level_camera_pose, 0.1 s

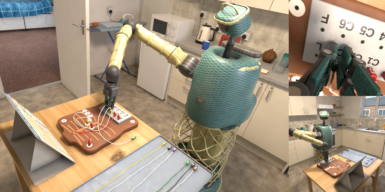R -132 762 1097, -4 100 -6, 73 -1 -68, 11. Base. Camera 846, 6 51 86, 99 -12 0
R467691524496600494573499432011 B500500500

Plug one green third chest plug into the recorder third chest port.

R467691524496600494573499432021
